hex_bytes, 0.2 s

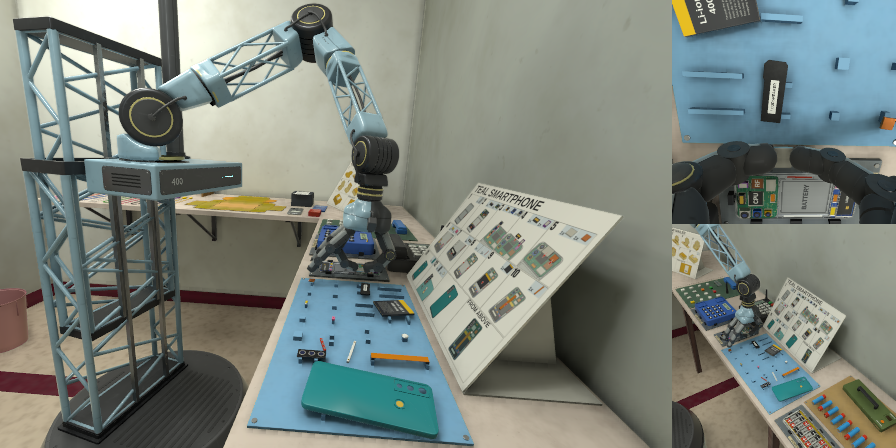R 77 278 723, -4 100 0, -100 -4 4, 11, tips 0 -19 158, 30 116 164, 0 15 160, -30 115 164. Camera 314, 1 22 97, 100 -6 0

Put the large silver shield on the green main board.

5F173E7F8800800800F41800800800800800800800800800800800800
